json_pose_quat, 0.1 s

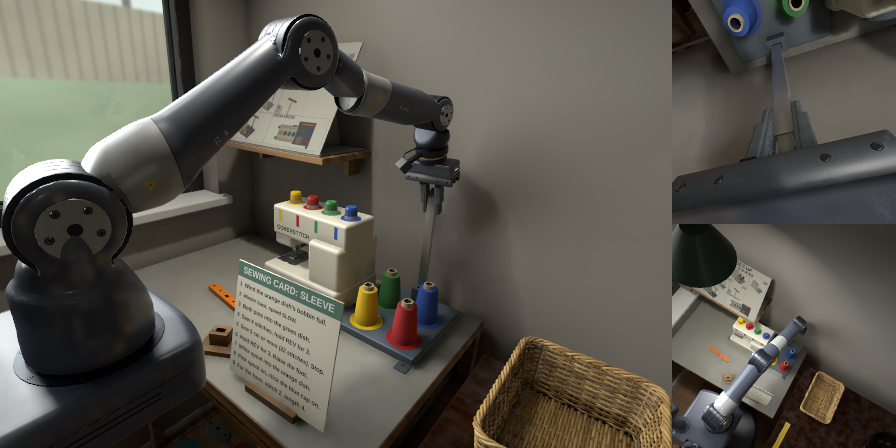R 742 -134 270, 26 -1 -97, -1 100 -1, 20. Base. Camera -62 -491 520, 73 59 -33, 64 -77 4
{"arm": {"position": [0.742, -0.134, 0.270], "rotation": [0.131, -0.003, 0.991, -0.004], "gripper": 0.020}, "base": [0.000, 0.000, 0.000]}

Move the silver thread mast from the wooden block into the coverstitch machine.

{"arm": {"position": [0.743, -0.134, 0.267], "gripper": 0.012}}
